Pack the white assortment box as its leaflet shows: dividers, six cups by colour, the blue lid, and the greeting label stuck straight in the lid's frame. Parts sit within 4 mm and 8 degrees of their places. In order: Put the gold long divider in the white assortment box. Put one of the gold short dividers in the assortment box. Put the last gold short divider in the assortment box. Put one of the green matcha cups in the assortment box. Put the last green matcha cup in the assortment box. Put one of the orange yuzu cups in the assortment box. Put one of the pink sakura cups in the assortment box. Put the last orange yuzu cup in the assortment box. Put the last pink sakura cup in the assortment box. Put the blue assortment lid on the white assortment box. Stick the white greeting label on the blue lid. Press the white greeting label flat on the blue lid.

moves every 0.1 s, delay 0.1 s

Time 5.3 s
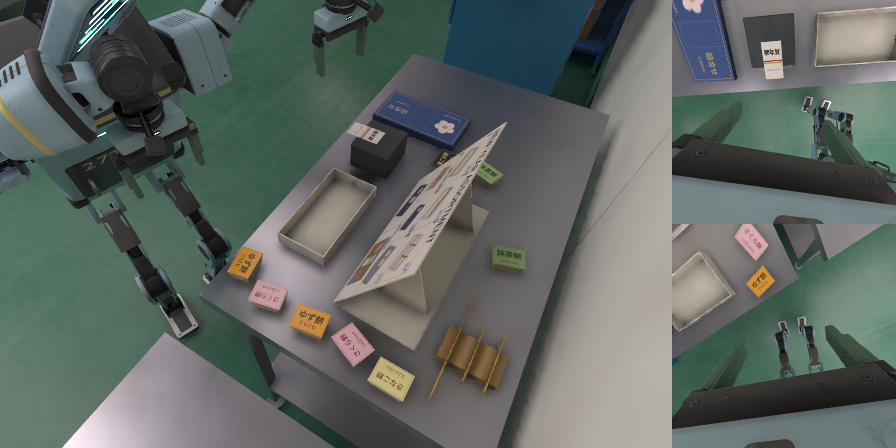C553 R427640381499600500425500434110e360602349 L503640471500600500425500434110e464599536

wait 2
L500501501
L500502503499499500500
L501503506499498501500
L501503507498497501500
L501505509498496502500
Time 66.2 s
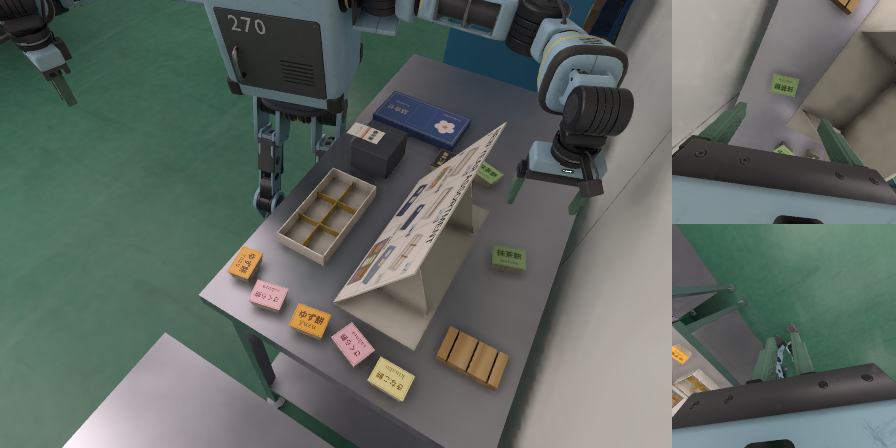C553 R356644443500600500430500572020e327618507 L597656378500600501403500523100e600608454

L499546500
L500541500
L500531501
L500520501
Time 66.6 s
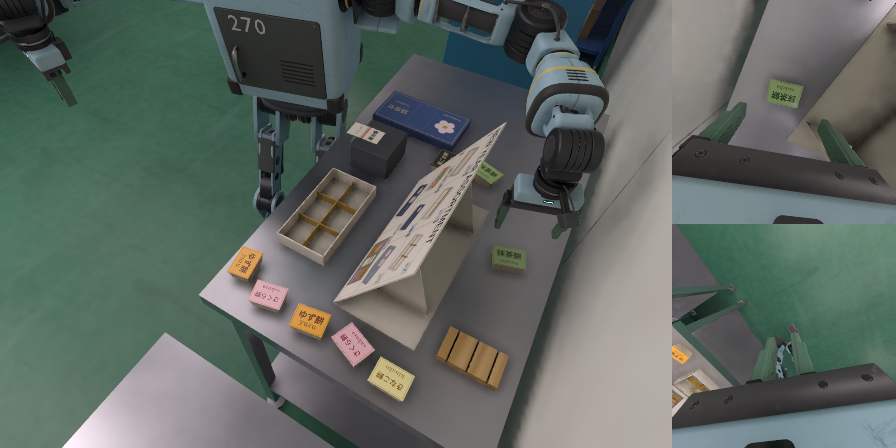C553 R356644443500600500430500572020e327618507 L597675378500600501403500523100e600611454

L500509500
hold
hold
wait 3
Le500495500
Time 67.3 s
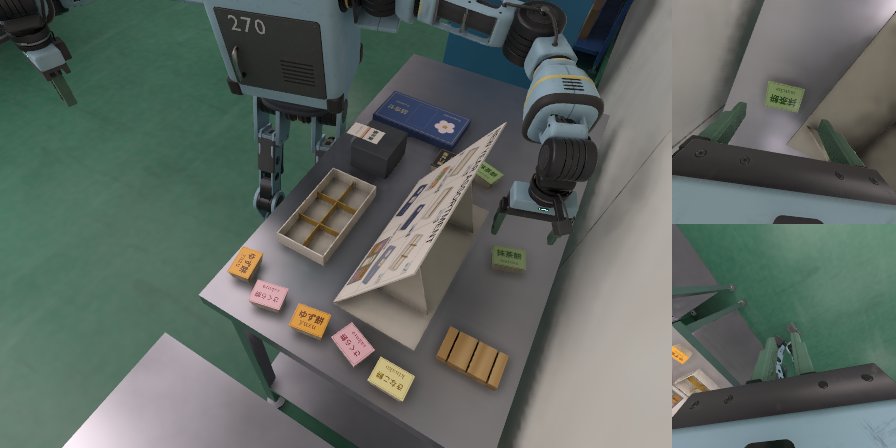C553 R356644443500600500430500572020e327618507 L596679378500600500403500523100e599612454

hold
Le500493500
hold
Le500494500
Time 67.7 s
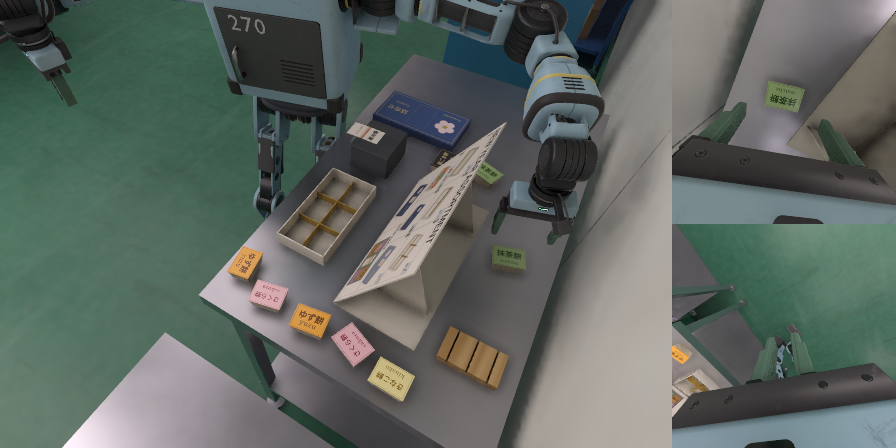C553 R356644443500600500430500572020e327618507 L596679378500600500403500523100e599610453

L500500500
L500498499e500494500
Le499493498
hold
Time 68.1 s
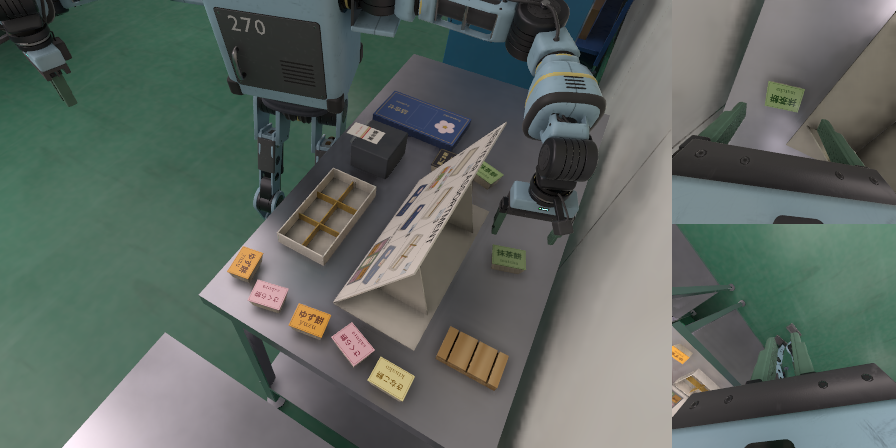C553 R356644443500600500430500572020e327618507 L596679378500600500403500523100e599608453

Le500495500
L501502501e499493498
Le499493498
L500498499499500500500
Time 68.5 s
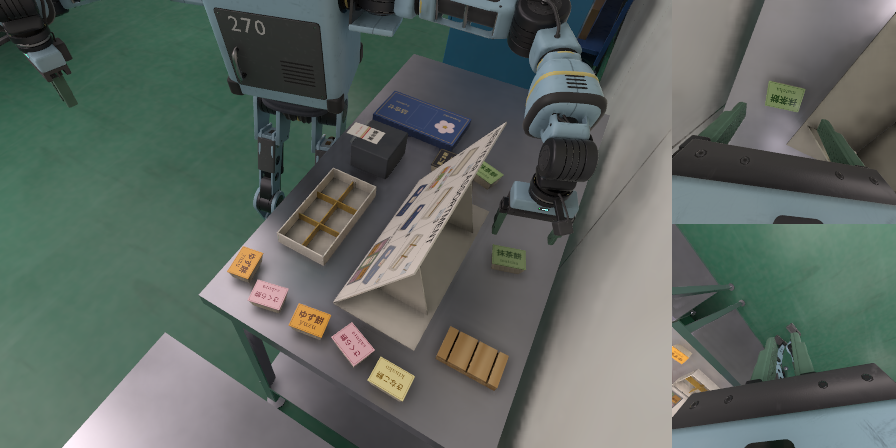C553 R356644443500600501430499572020e327618507 L596679378500600501403500523100e599606452

L501501501e499492498
Le499491498
hold
Le498492497
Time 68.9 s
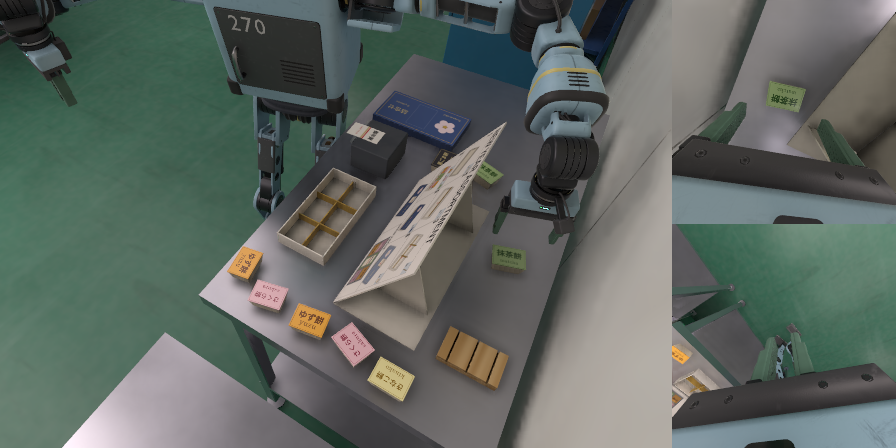C553 R356643443500600500430500572020e327618507 L596678378500600500403500523100e599602452

L501499500
hold
hold
hold
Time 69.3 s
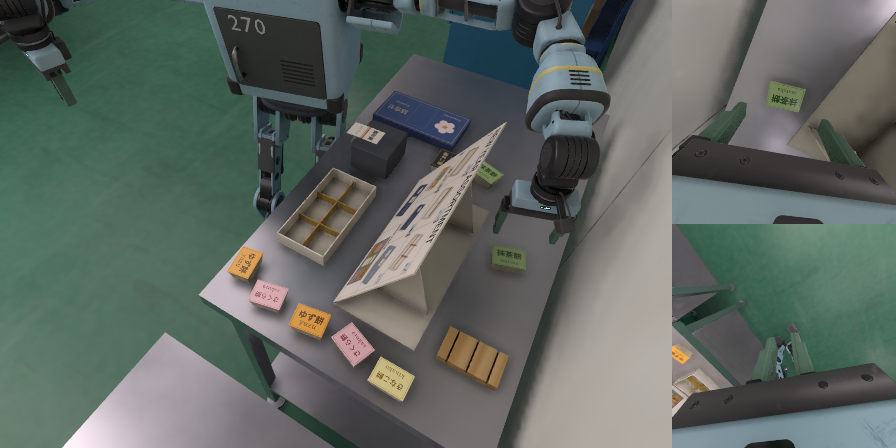C553 R356644443500600500430500572020e327618507 L596678378500600500403500523100e598600451

L500503500
L500507500
L499514500
L499519500
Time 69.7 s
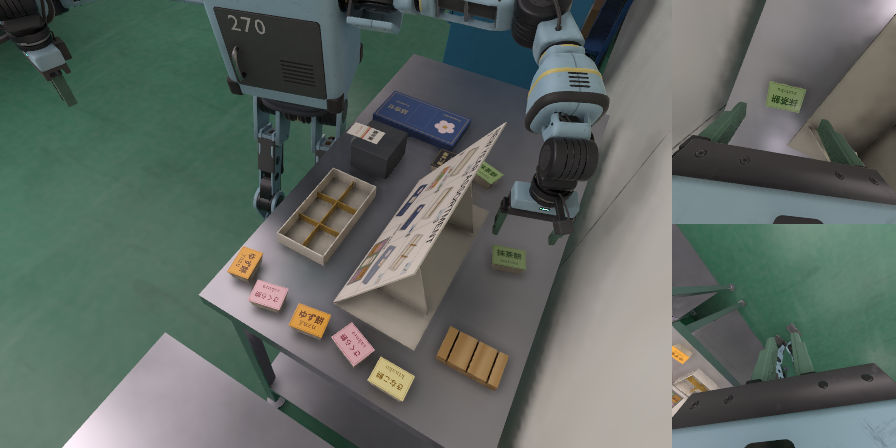C553 R356644443500600500430500572020e327618507 L596680378500600500403500523100e598601451

L499523501e498509496
L499524501e498511496
L500525501e497511494
L499524500e496509494
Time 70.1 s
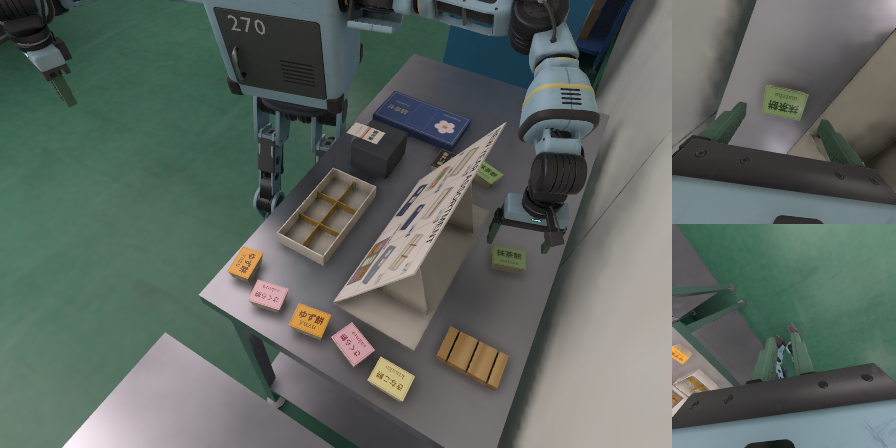C553 R356644443500600500430500572020e327618507 L596689378500600500403500523100e597604449

L499522500e497510495
L499519500e497509496
L500513500e498507497
L500507499e499504499
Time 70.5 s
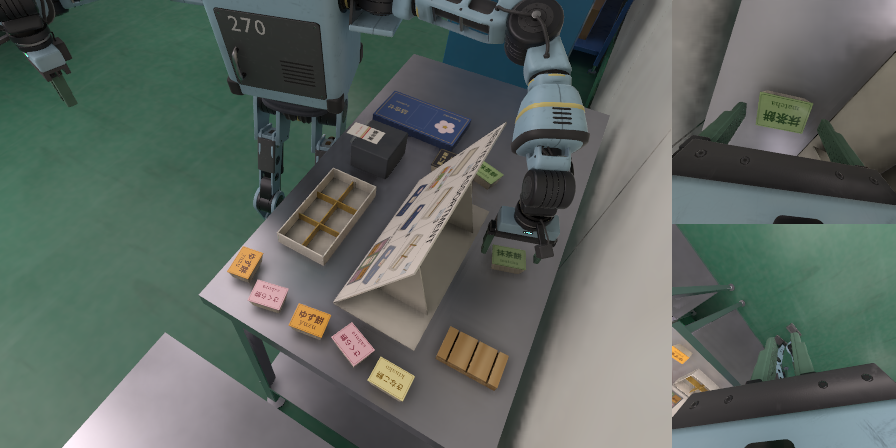C553 R356644443500600500430500572020e327618507 L596699378500600500403500523100e595608446

L500505501
hold
hold
L500500500500500500466
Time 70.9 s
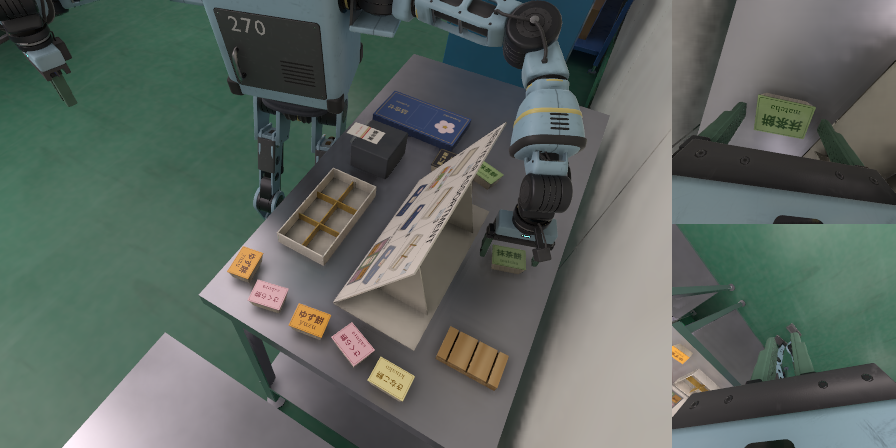C553 R356644443500600500430500572020e327618507 L596701378500600500403500523100e595609446

hold
hold
hold
hold
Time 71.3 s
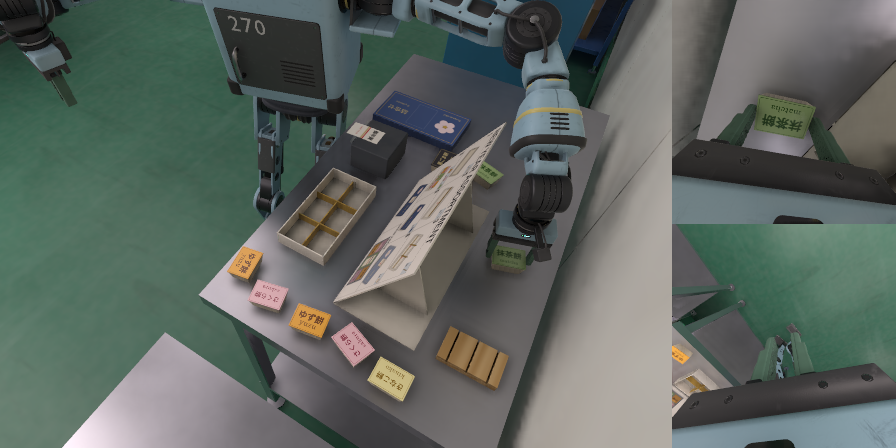C553 R356644443500600500430500572020e327618507 L596701378500600500403500523071e595609446

hold
L500500500500500500494
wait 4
L500492500
L499483500
L499468500
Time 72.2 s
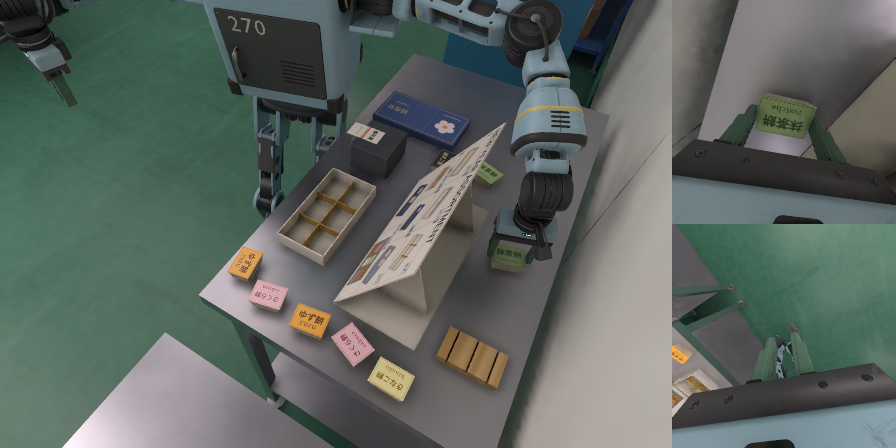C553 R356644442500600500430500572020e327618507 L596698378500600500403500523071e595609446

L500456501
L500447500
L500446500
L500445500
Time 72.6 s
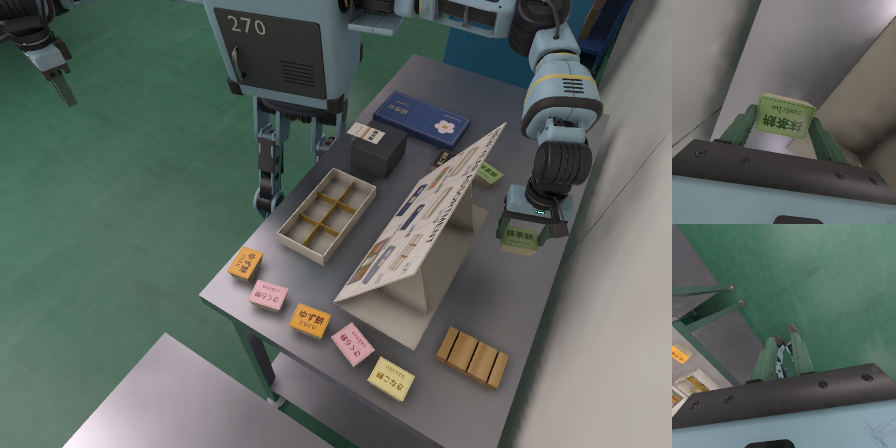C553 R356644443500600500430500572020e327618507 L596679378500600499403500523071e599606453

L500445500
L499445500
L499445500
L500444500
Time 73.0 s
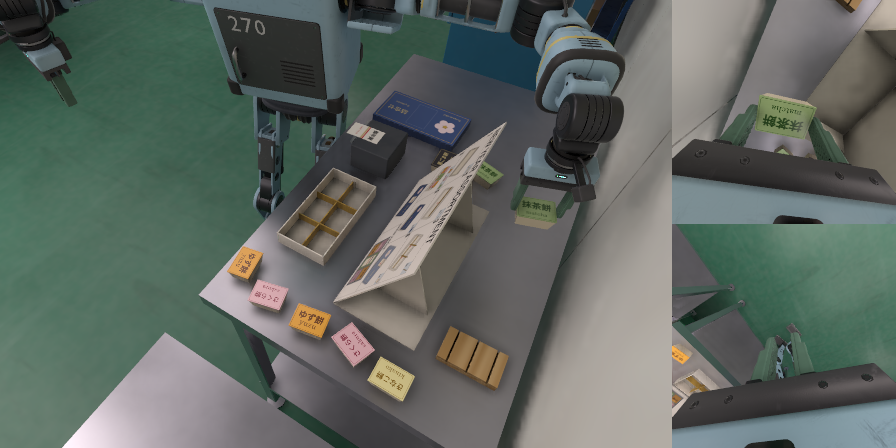C553 R356644443500600500430500572020e327618507 L596655379500600499403500523071e601603456

L500445499
L499445499e494482492
L496447500
L488454502500505500500
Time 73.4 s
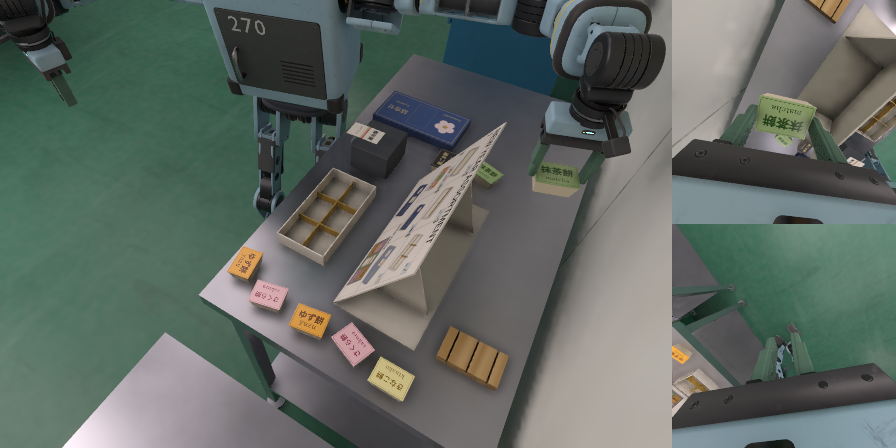C553 R356644442500600500430500572020e327618507 L596632378500600499403500524071e599598453

L478465504501511500500
L464478505501517500500
L451489507500523500500
L443496509500527500500
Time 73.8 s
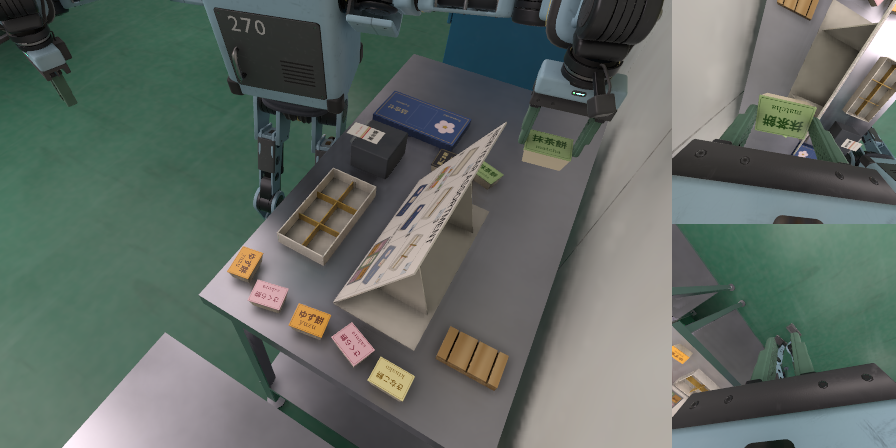C553 R356644443500600500430500572020e327618507 L584618380500600500409500542071e596593451

L440499510501529500500e494493493
L438500509501529501500e491490490
L437500509500529501500e489489488
L437502510501530501500e486490485
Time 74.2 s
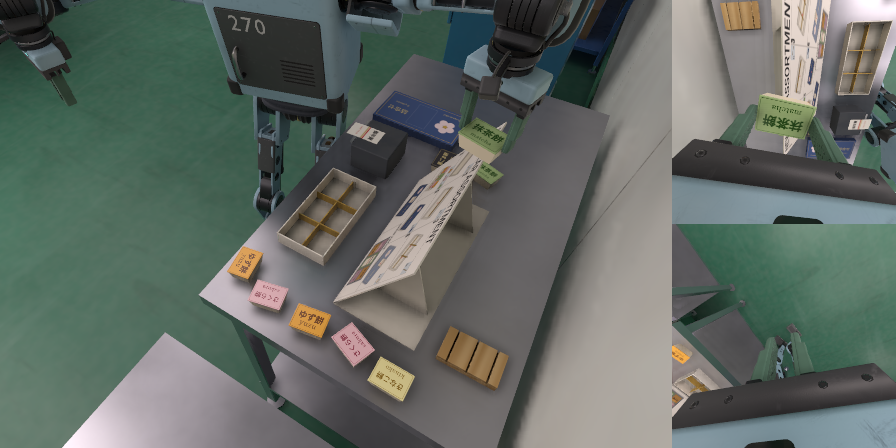C553 R356643443500600500430500572020e327618507 L558618385501600500434501575071e594590448

L437501510501530501500e483488483
L437500510500530501500
L438502510500529500500
L438500509500529501500
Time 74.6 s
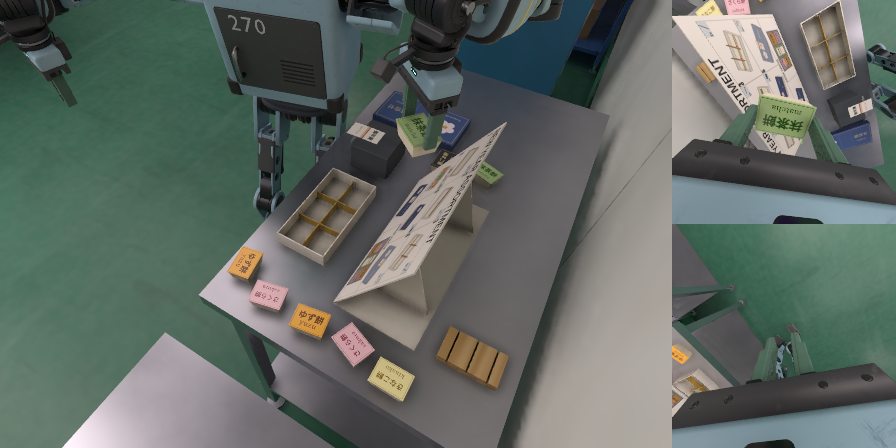C553 R356644443500600500430500572020e327618507 L532618389501600500473501596071e587585440

L437500509501530501500e467484477
L437500510501530500500
L438500510500529500500
L438500510500529501500
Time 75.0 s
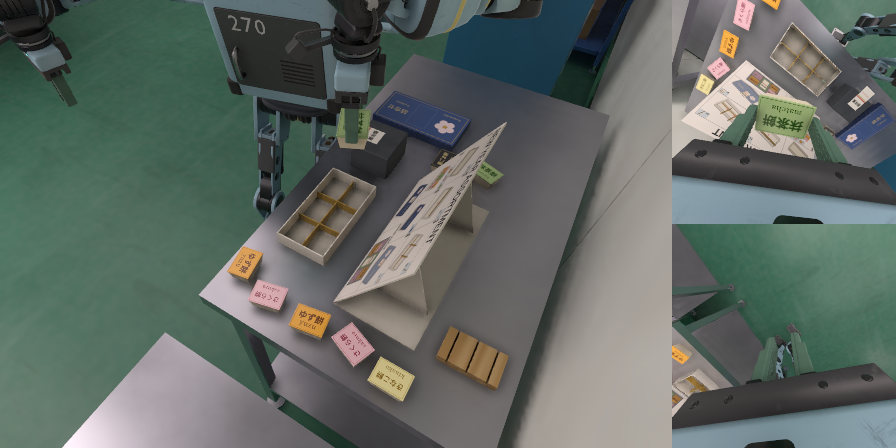C553 R356644443500600500430500572020e327618507 L505618393501600500517500598071e573579430

L438500510500529501500e455490481
L438500510500529500500e452490483
L438500510500529500500e449493485
L438501510500530500500e447497487
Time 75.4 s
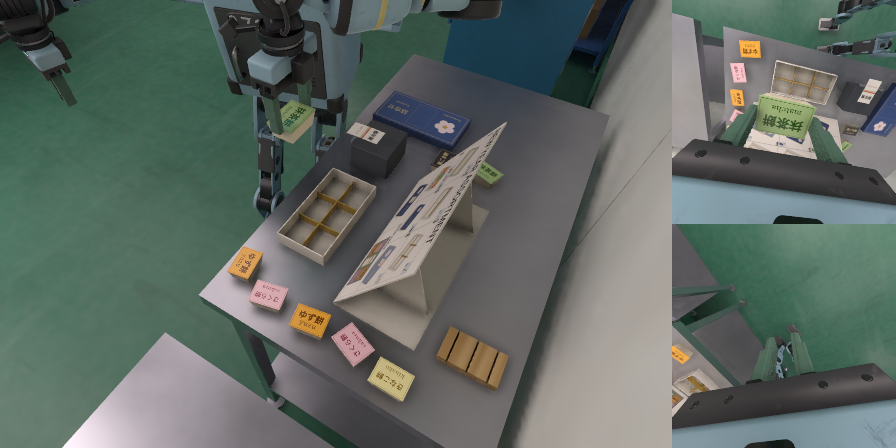C553 R356644443500600500430500572020e327618507 L479618398501600500557499582071e553575422

L438499510500530501500e446497491
L439501510500529500500e444500494
L439501510500529500500e443502498
L438498510499529501500e442502503
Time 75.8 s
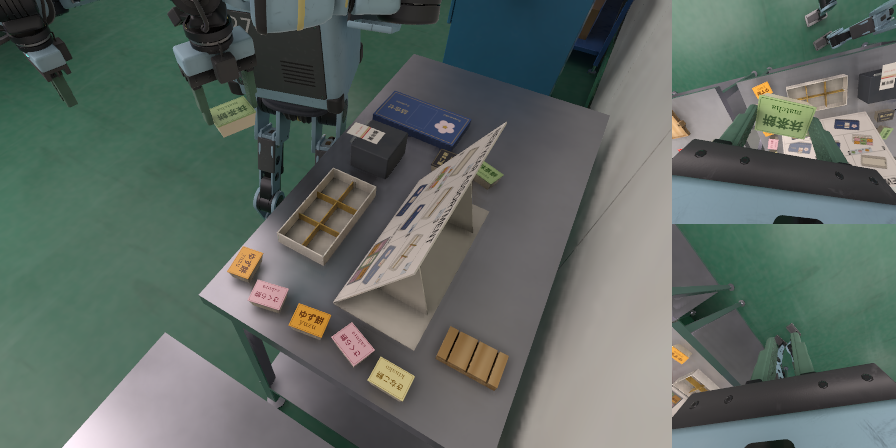C553 R356644443500600500430499572020e327618507 L452618402501600500587499549071e529574417

L440501510500528500500e441504507
L445504509500526500500e445506510
L452508507499523500500e453508511
L468516504499516501500e471511506
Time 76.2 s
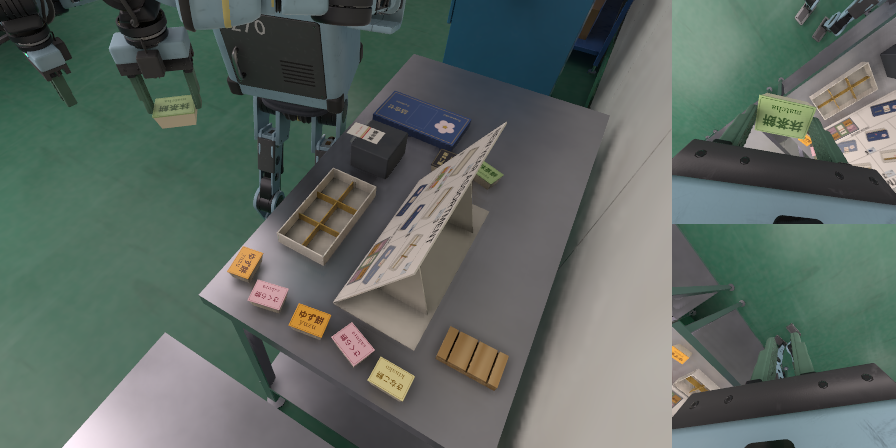C553 R356644443500600500430500572020e327618507 L427619406501600500599499511071e504576420

L484525502500508501500e487514500
L496522499
L500517499
L501510499500500500500
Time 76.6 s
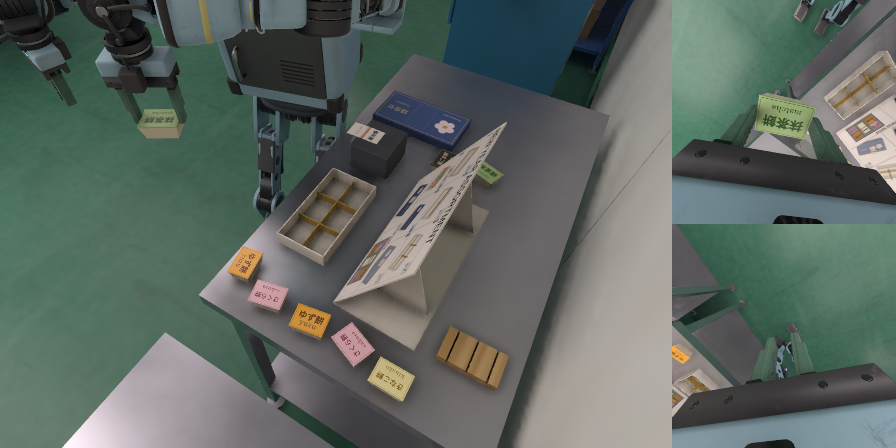C553 R356643442500600500430500572020e327618507 L421628407500600500600500500071e496581421

hold
L500499500
hold
hold
B500499505
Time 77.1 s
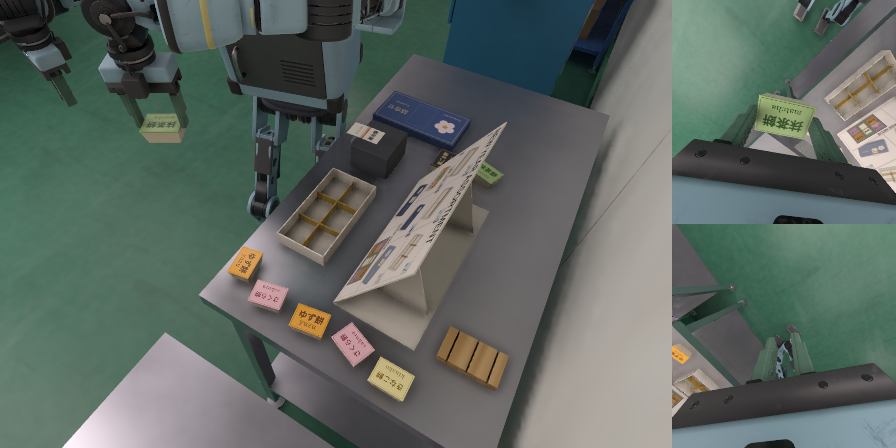C553 R356644443500600500430500572020e327618507 L421629407500600500600500499071e496582421

B501497513
B501494523
B501492532
B502490541
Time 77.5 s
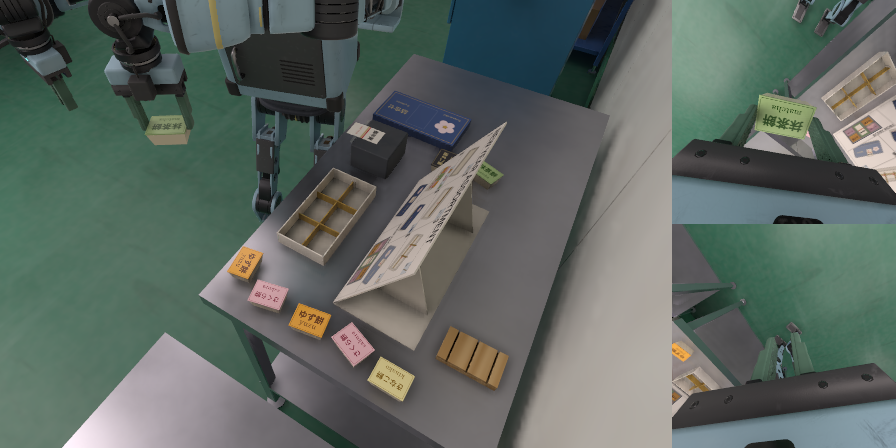C553 R358644437500600500427500568020e326618502 L424629405500600500600500504071e498582422

B502489549
B503487557
B503485563
B503484569
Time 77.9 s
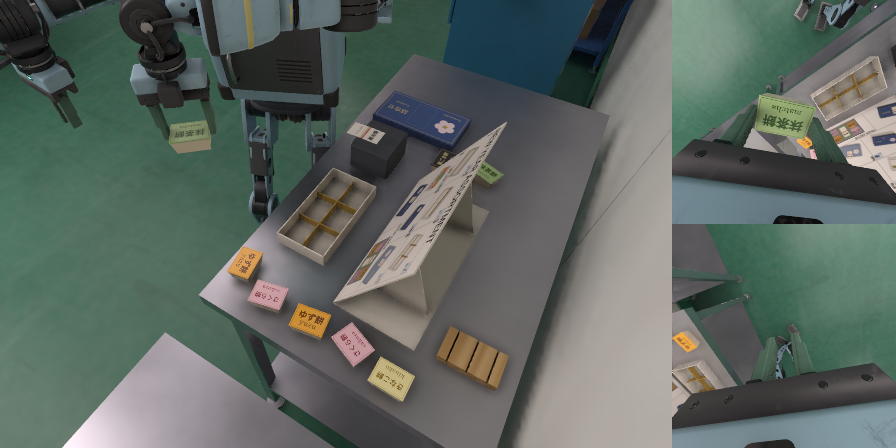C553 R366644422500600500417500556020e324618483 L437629400500600500598500520071e506582428

B504483574
B504482578
B504481580
B504481582
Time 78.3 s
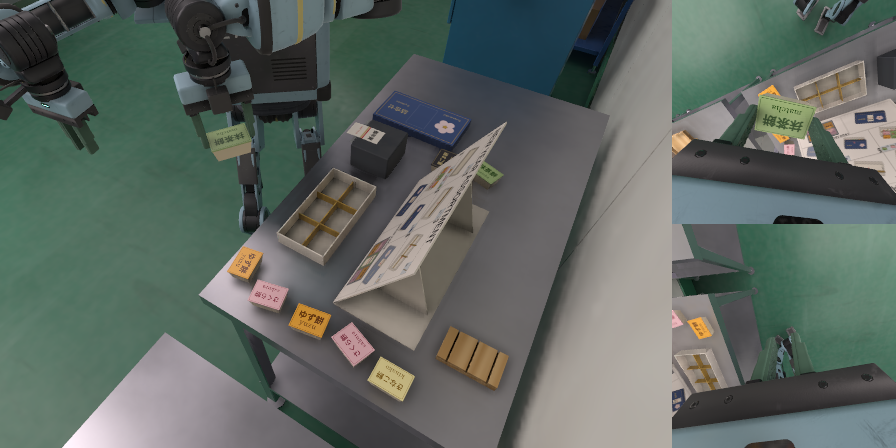C553 R382644402500600500407500537020e327618453 L455629397500600500591500541071e517582438

B505481582
B505481581
B504481580
B504482577
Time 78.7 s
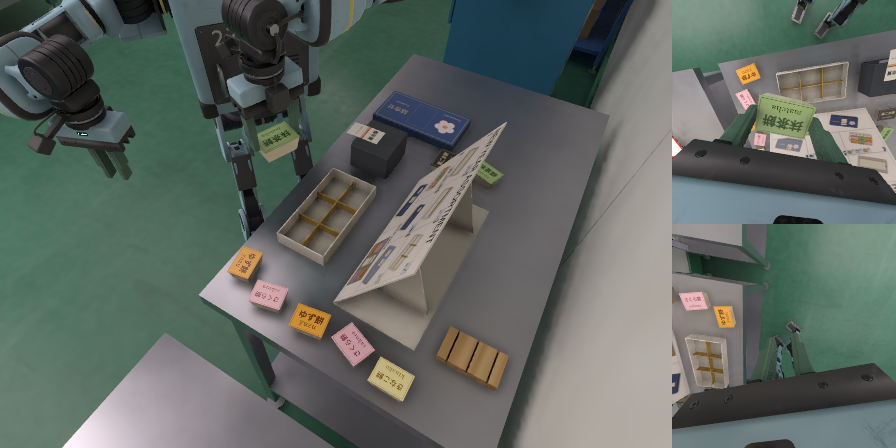C553 R403644385500600500401500513020e338618421 L476629397500600500579500562071e526582453

B504483573
B503485567
B503486561
B503487554
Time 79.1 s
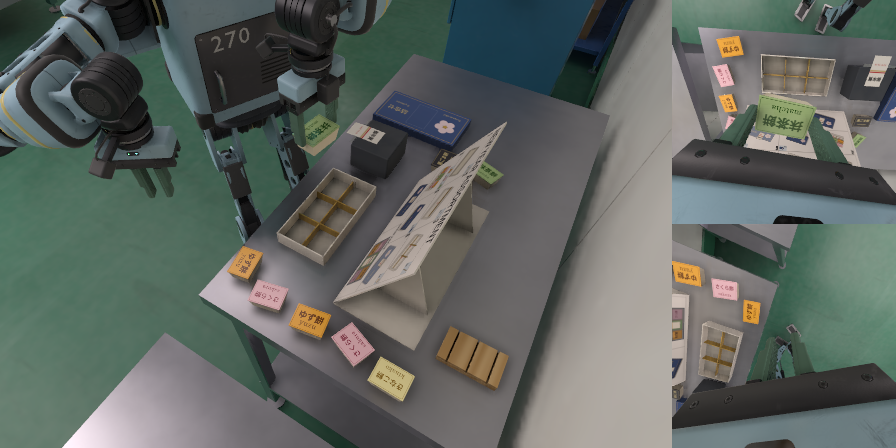C553 R425644375500600500400500492020e354618395 L493629402500600500564500577071e530582468

B502489547
B501491539
B501493530
B501495521
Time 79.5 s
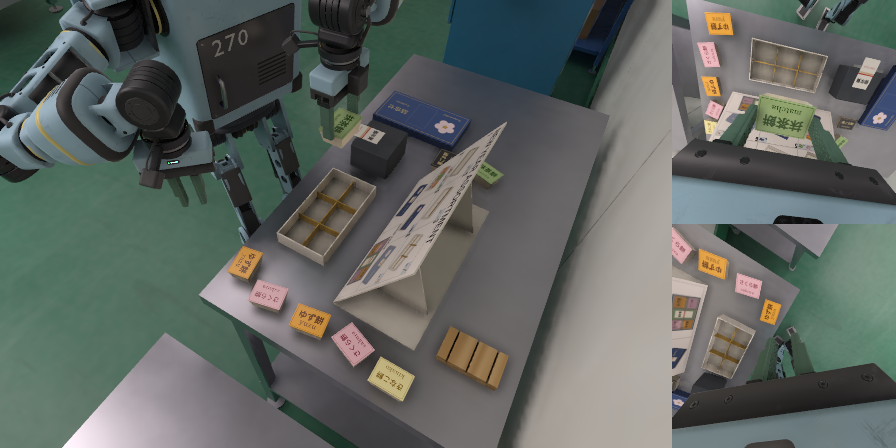C553 R440644371500600500402500479020e368618381 L503629407500600500553500585071e532582477

B501498511
hold
hold
hold
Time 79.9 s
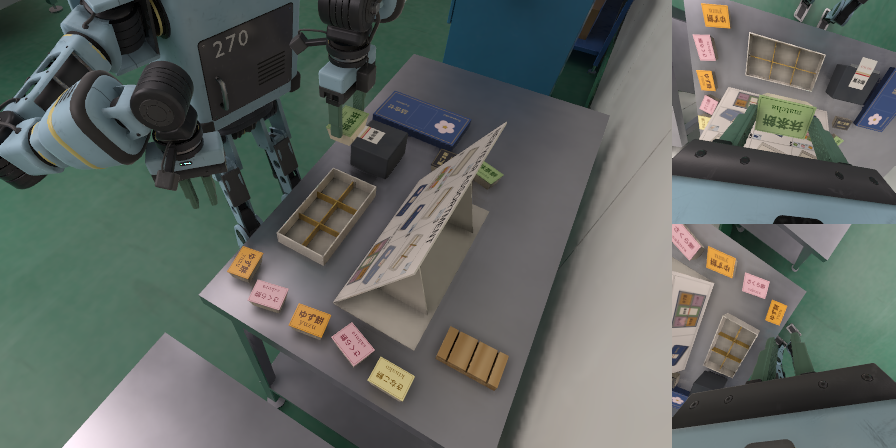C553 R443644370500600500403500476020e372618377 L506629408500600500551500586071e532582480

hold
hold
hold
hold
R500501500 L500501500
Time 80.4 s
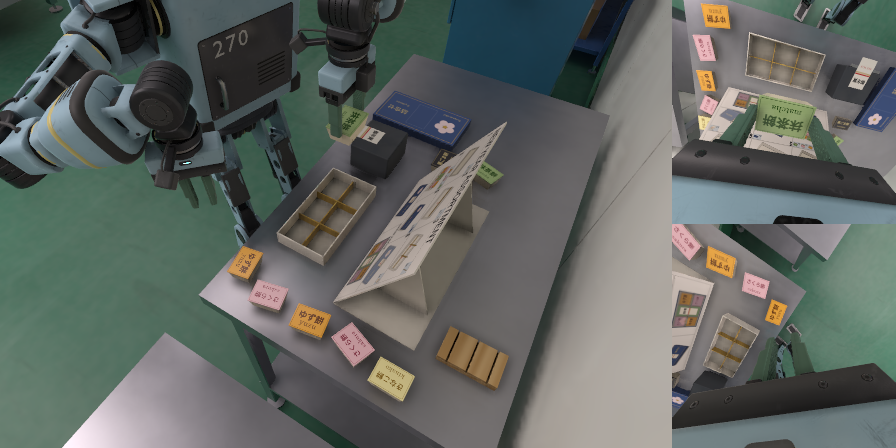C553 R443644370500600500403500476020e372618377 L506629408500600500551500586071e532582480

R500506500e501506498 L500507500501500501500e505514496
R500514500501500501500e503515496 L500515499e511532491
R501522499502500502500e504524493 L501524499501500501500e517545488
R501524499e503528492 L501525499501500501500e516546488
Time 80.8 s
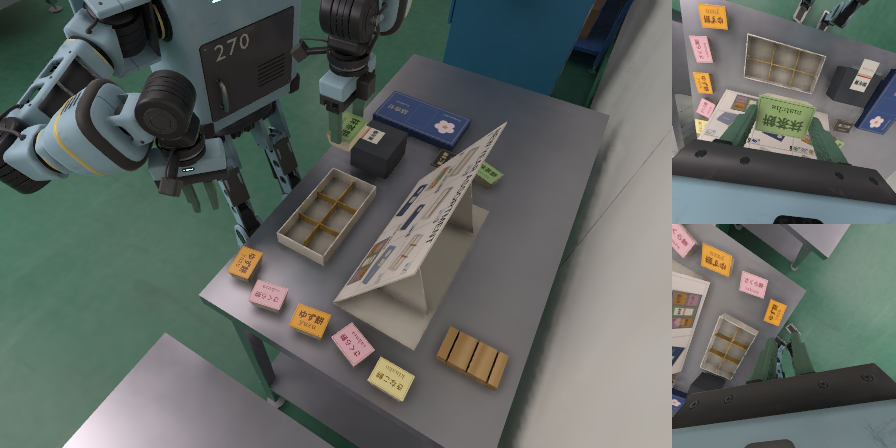C553 R443648370499600501403499476020e372621376 L506634408498600501551500586071e534589478

R499527500e500530493 L500528500e514548488
R499524500e499527494 L498523500e511542489
R500520500e500523494 L498519500e508536491
R500517500e500520494 L499516500e506530492
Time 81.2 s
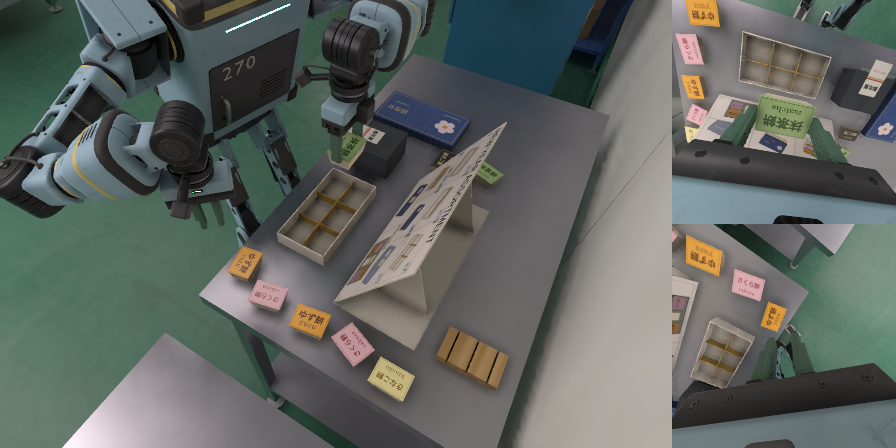C553 R443660370498600501403498476020e373633373 L506646408498600502550500586071e540609473

R500519500e500520495 L500519500e505532493
R500518501e500520496 L500518500500500499500e504531493
R500516500e500519496 L499516500e503527494
R499516500e499519497 L499516501e503526494
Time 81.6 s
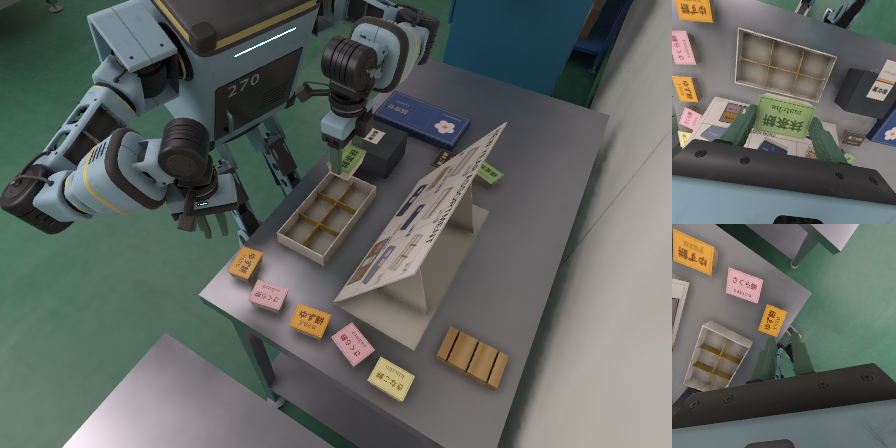C553 R443667370498600501403499476020e373642371 L506653408499600502550499586071e543623470

R499518500499500499500e499519497 L499517501e503528495
R500519500e499520497 L499518500499500500500e502530494
R500520501e501522497 L499519500e502530495
R500519500e501522497 L500519500e502526496
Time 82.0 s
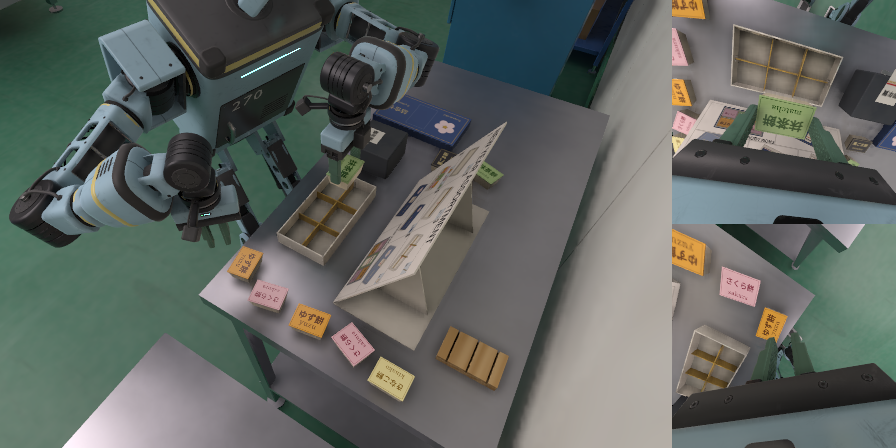C553 R443675370499600500403499476020e373650370 L506661408499600501550500586071e544635468

R500517500e501521497 L500517500500500499500e502521497
R500512500e502518497 L500512500e501515497
R500506500499500499500e501510499 L500505500499500499500e501508499
R500501500 L500500500
